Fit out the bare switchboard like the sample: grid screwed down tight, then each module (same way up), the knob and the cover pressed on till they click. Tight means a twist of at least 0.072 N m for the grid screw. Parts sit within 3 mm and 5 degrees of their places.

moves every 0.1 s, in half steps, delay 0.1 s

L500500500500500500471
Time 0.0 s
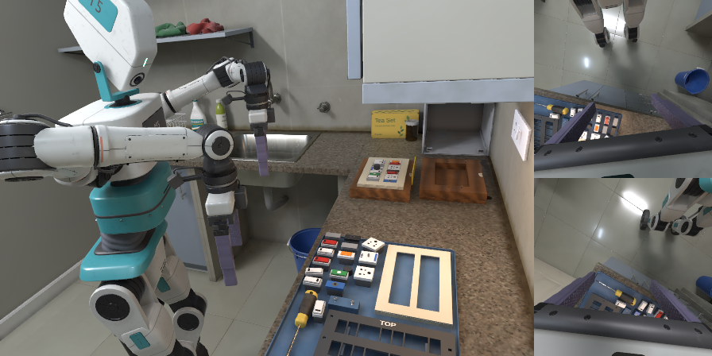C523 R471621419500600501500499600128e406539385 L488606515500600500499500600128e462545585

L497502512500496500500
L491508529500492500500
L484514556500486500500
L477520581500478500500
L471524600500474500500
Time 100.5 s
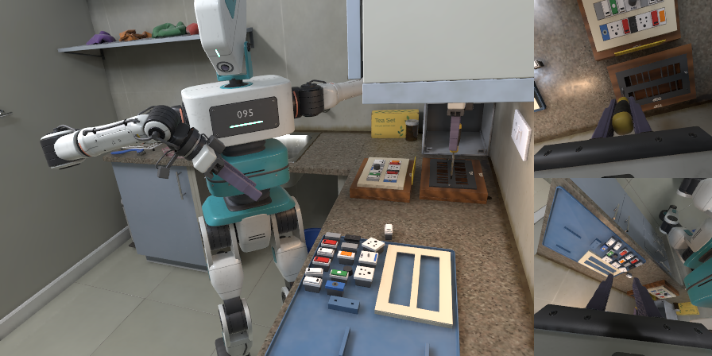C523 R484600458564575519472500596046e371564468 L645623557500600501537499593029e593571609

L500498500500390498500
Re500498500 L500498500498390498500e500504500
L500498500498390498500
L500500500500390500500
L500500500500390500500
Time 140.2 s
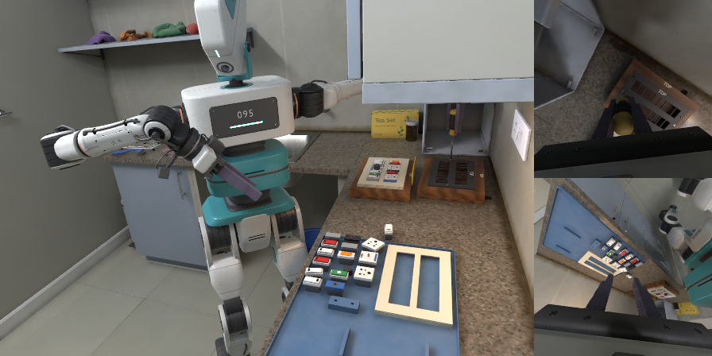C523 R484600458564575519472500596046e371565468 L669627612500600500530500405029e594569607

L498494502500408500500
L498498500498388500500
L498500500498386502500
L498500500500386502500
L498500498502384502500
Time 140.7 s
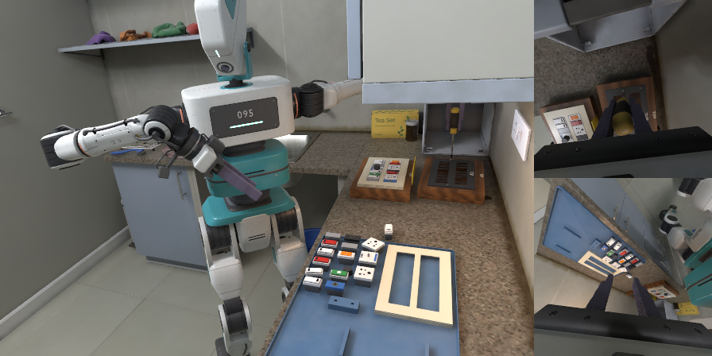C523 R484600458564575519472500596046e371564468 L669626613499600500594500466029e595568607

L498500498500384500500
L498502498500386500500
L498502500500386502500
L498500498498384502500
L500500496498384500500
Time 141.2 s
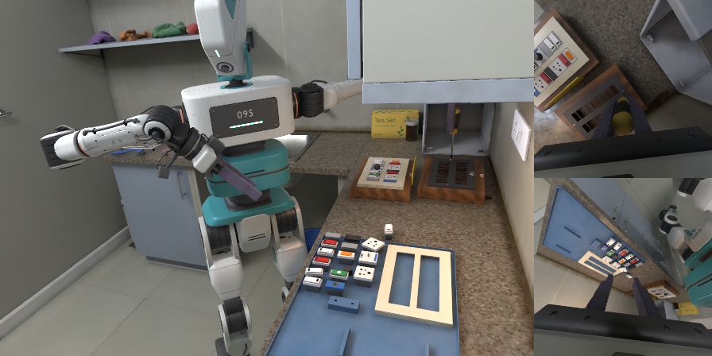C523 R484600458564575519472500596046e371564468 L668626612499600500572501569029e595569607

L500500498500384500500
L500500498500386500500
L500500498500386500500
L500500500498384502500
L500500500498384502500
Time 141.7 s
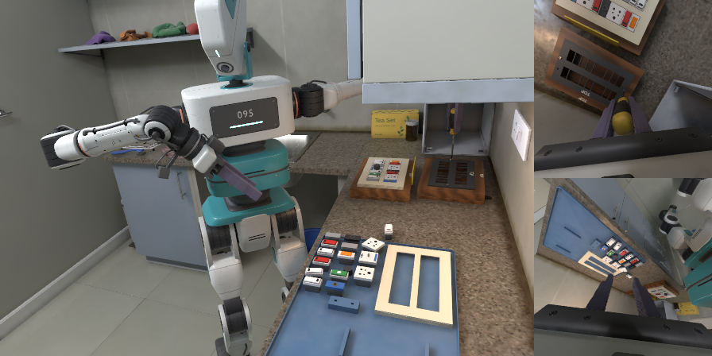C523 R484600458564575519472500596046e371564468 L668626612500600499471501596029e594570608

L502500498500384500500
L502500498500384500500
L502500500500386500500
L502500500500386500500
L502502500498384500500
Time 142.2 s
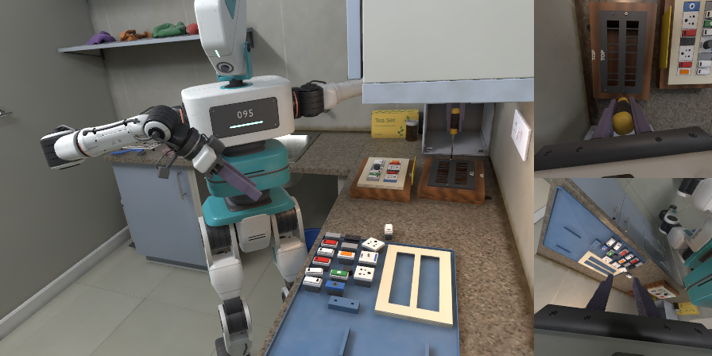C523 R484600458564575519472500596046e371564468 L669626611501600499401501516029e594571608

L500504502498392500500
L500508502500434500500
L500508500500486500500
L502506500500546500500
L500506500500594500500
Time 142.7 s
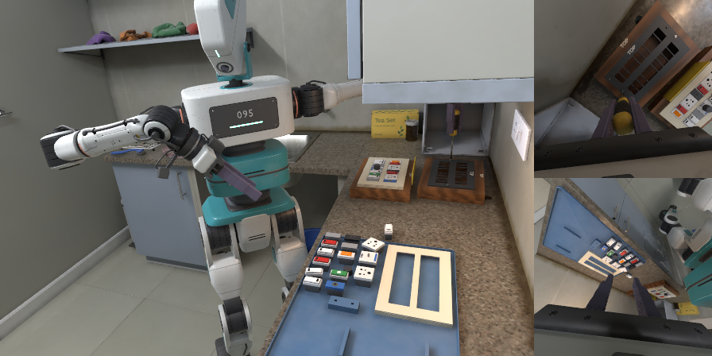C523 R484600458564575519472500596046e371564468 L669628612501600499408501461029e594572608

L500506500500612500500
L500506500500616500500
L500506500500618498500
L500506500500618498500
L502506500500618500500
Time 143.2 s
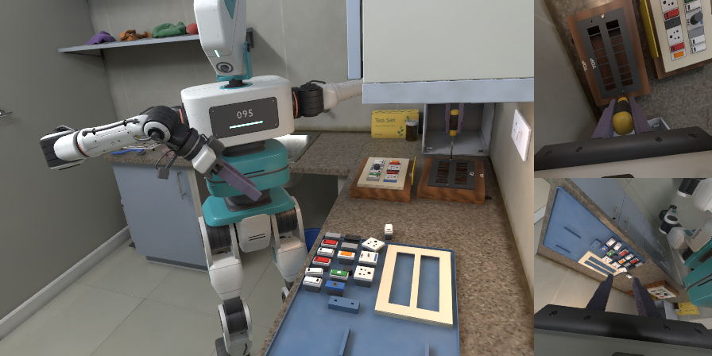C523 R484600458564575519472500596046e371564468 L668628611500600499422501562029e594572608

L502506500500618500500
L502506500500618498500
L502506502500618498500
L502506502500618498500
L504506500500616500500
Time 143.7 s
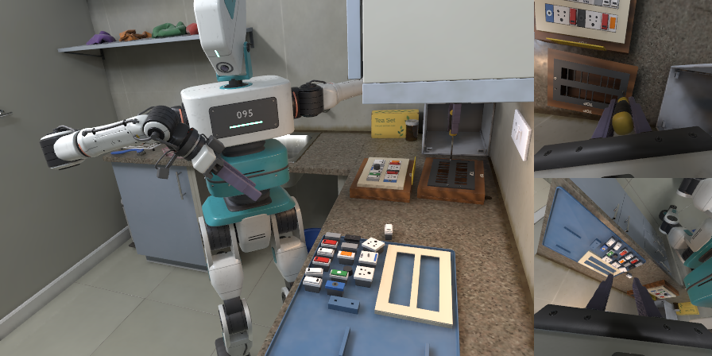C523 R484600458564575519472500596046e371564468 L668628612499600499532501595029e594571608

L504506500500616500500
L504506500500618498500
L504506500498618498500
L504506500498618500500
L504506500500618500500
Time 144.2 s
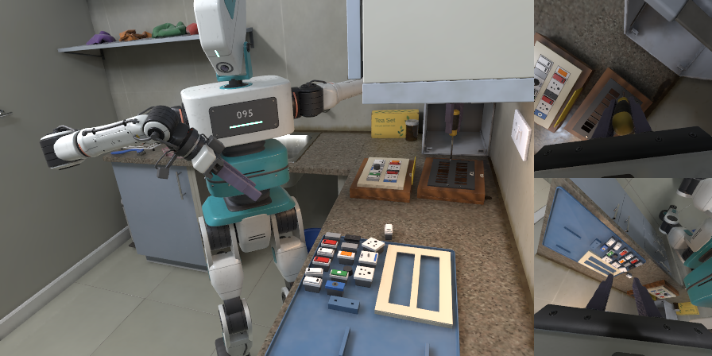C523 R484600458564575519472500596046e371564468 L668628613499600500599500514029e594570607

L504506498500618500500
L504506500498618500500
L504506498498618500500
L504506498500618500500
L502506498500610500500
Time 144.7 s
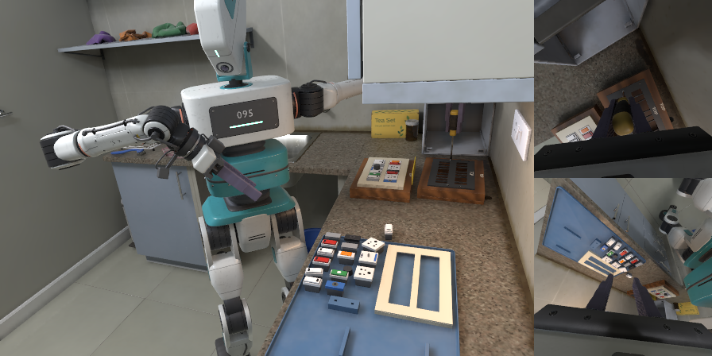C523 R484600458564575519472500596046e371564468 L669628612500600501557501418029e594569608

L502506498498568500500
L502506500498524500500
hold
hold
L500496498
L500488498500494500500
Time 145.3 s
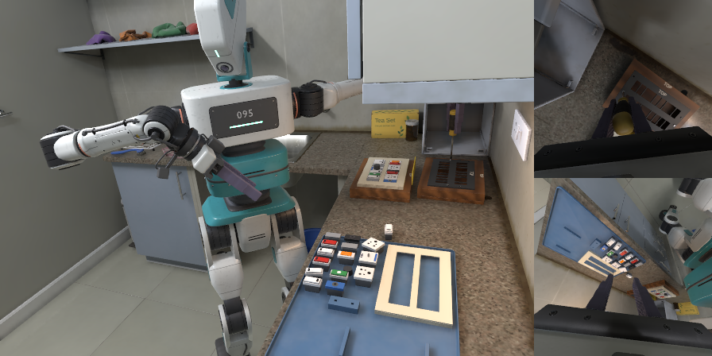C523 R484600458564575519472500596046e371564468 L669628612501600500530500405029e594569608

L500488500500452500500
L498494502500408502500
L498500500498388502500
L498500500500384500500
L498500500500386500500
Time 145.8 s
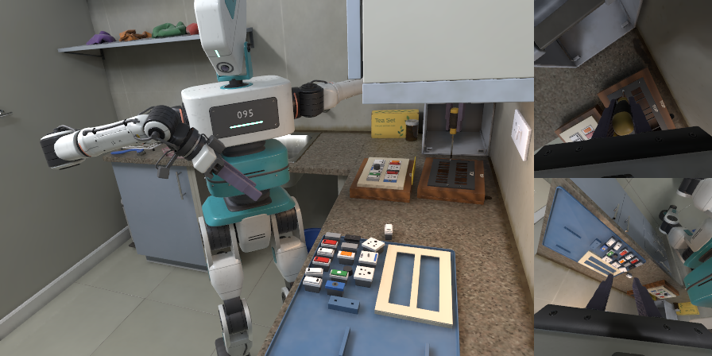C523 R484600458564575519472500596046e371564468 L669626612500600500578500437029e595569607

L498500500500386500500
L498500498500384502500
L498500498500384502500
L498500498500386500500
L498500498500386500500
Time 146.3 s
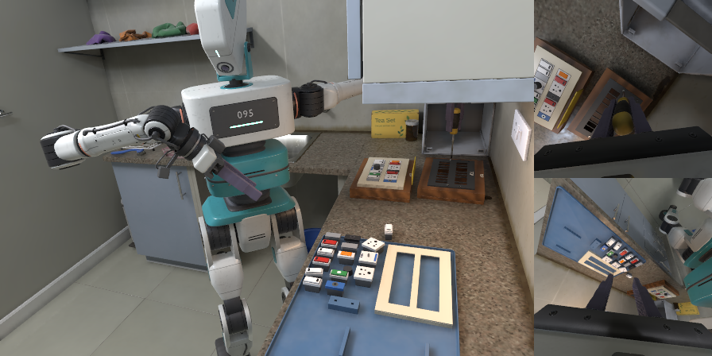C523 R484600458564575519472500596046e371564468 L668626612499600500591501542029e595569607

L500500498498384500500
L500502498498384500500
L500502498498384502500
L500500498500384502500
L502500496500386500500e498496504
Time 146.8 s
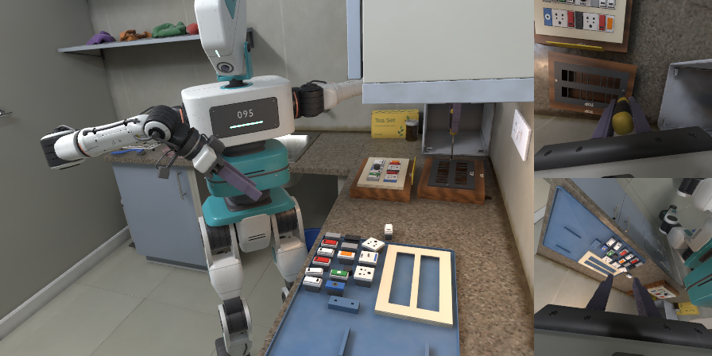C523 R484600458564575519472500596046e371564468 L668626612499600499503501600029e594571607

L502500498500386500500
L500500500498384500500
L502500500498384500500
L502500502500386500500
L502500500500386500500
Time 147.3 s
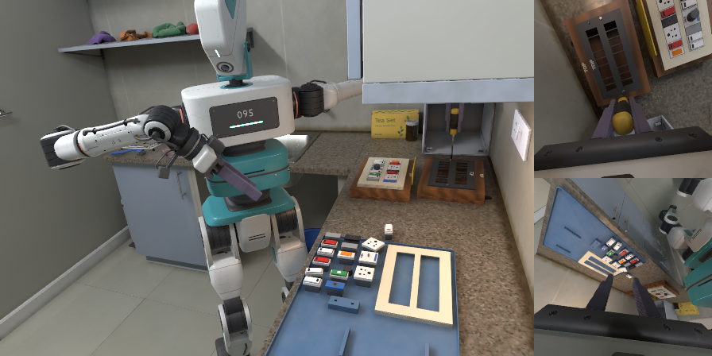C523 R484600458564575519472500596046e371564468 L669627611500600498412501547029e594571608

L502502500500384500500
L502504502498392502500
L502506500498434500500
L500508500500486500500
L500508500500546498500
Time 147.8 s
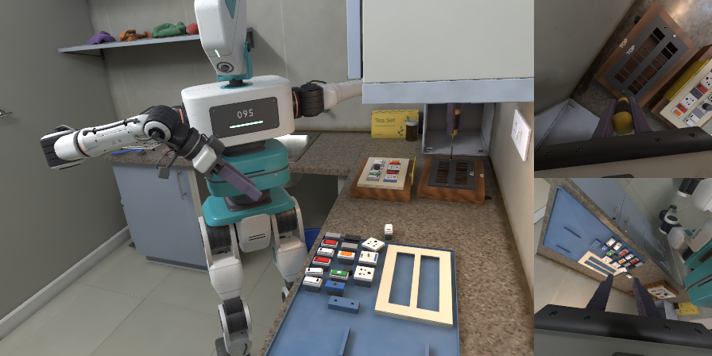C523 R484600458564575519472500596046e371564468 L669627612501600499410500456029e594572607

L500508500500594500500
L500506500500612500500
L500506500502616500500
L500506500500618498500
L500506500500618498500
